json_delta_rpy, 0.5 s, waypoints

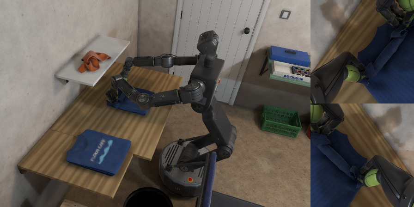R 646 -4 60, -31 -11 -94, 89 32 -33, 1, tips 15 36 124, 21 51 126, 3 51 126, -12 47 122, -27 49 109. L 624 183 53, -32 6 -94, -93 16 33, 0, tips 16 -35 126, 22 -50 126, 3 -49 127, -13 -47 122, -27 -49 109. Base. Camera -156 1484 1327, 25 -72 -65, -92 -39 7

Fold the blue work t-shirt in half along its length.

{"right": {"position": {"x": 2.2, "y": -1.3, "z": -5.0}, "rotation": {"roll": 1.0, "pitch": -3.0, "yaw": 0.0}, "grip": 0.00, "thumb": {"thumb_x": 6.6, "thumb_y": 45.5, "thumb_z": -26.9}, "index": {"index_x": -3.2, "index_y": -28.6, "index_z": -15.2}, "middle": {"middle_x": 2.4, "middle_y": -15.4, "middle_z": -8.7}, "ring": {"ring_x": 0.2, "ring_y": 0.8, "ring_z": -0.6}, "little": {"little_x": 0.1, "little_y": 0.0, "little_z": 0.0}}, "left": {"position": {"x": 0.2, "y": -0.3, "z": -3.4}, "rotation": {"roll": -0.3, "pitch": -3.3, "yaw": 0.0}, "thumb": {"thumb_x": 6.1, "thumb_y": -50.0, "thumb_z": -29.2}, "index": {"index_x": -4.5, "index_y": 27.8, "index_z": -15.0}, "middle": {"middle_x": 2.9, "middle_y": 15.6, "middle_z": -9.1}, "ring": {"ring_x": 0.0, "ring_y": 0.2, "ring_z": -0.1}, "little": {"little_x": 0.1, "little_y": 0.0, "little_z": 0.0}}, "base": {"forward": -0.4, "left": 0.0, "turn_left": 0.0}}
